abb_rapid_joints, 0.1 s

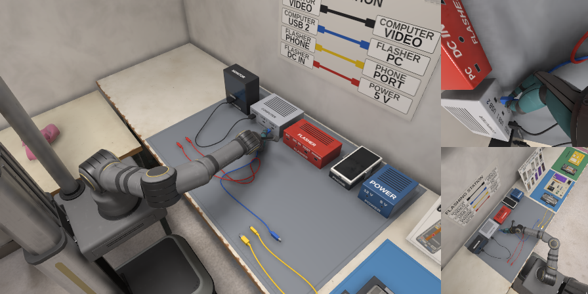R joints 73 73 74 92 139 -31 -35, 620 -98 35, 85 52 -7, -10 4 -99, 0, tips 12 30 104, 14 47 106, 6 38 53. Torso joints 490. Base. Camera 73 -718 796, 35 62 -70, 81 -57 -11
MoveAbsJ [73.4,73.0,74.5,92.4,138.6,-31.0,-35.3], vmax, fine, tool0;
g_MoveTo 0.0;
Set_thumb [11.8,30.2,104.4];
Set_index [13.6,46.7,105.7];
Set_middle [5.6,37.9,52.9];
Set_torso [490.4];
Set_base [0.0,0.0,0.0];

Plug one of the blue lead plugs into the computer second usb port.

MoveAbsJ [72.7,73.7,75.0,90.5,140.0,-33.1,-34.8], vmax, fine, tool0;
g_MoveTo 0.3;
Set_thumb [13.9,39.6,101.4];
Set_index [15.7,36.6,102.0];
Set_middle [5.5,37.7,53.1];
Set_base [0.1,0.0,0.0];
